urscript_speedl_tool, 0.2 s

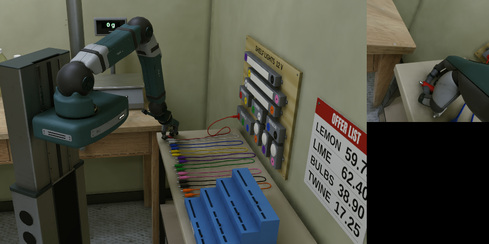R -47 858 1731, -10 99 9, 68 0 73, 1, tips 18 33 106, 20 53 108, 7 44 70. Base. Camera 854, 1 41 91, 100 -2 0

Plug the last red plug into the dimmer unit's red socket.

speedl(in_tool([0.000, 0.000, 0.000, 0.00, 0.00, 0.00]), a=5)
rq_move(255)
set_thumb([0.000, 0.000, 0.000])
set_index([0.000, 0.000, 0.000])
set_middle([0.000, 0.000, -0.009])
set_base([0.000, 0.000, 0.00])
